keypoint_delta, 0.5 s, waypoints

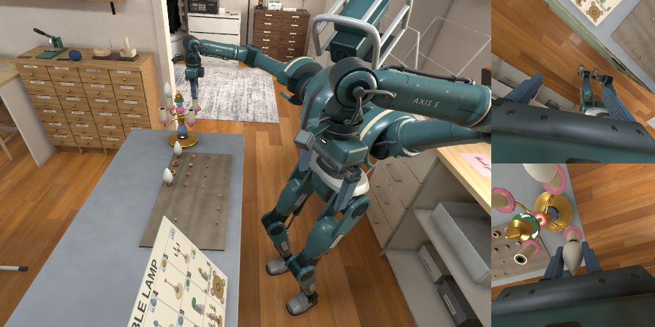R -202 532 1183, 0 100 0, 8 0 100, 32. L 170 362 406, 0 100 0, -40 0 92, 110. Base. Camera 763, 3 62 79, 100 -5 0

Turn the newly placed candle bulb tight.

R500499501485500543514501453 L500500500 B500500500
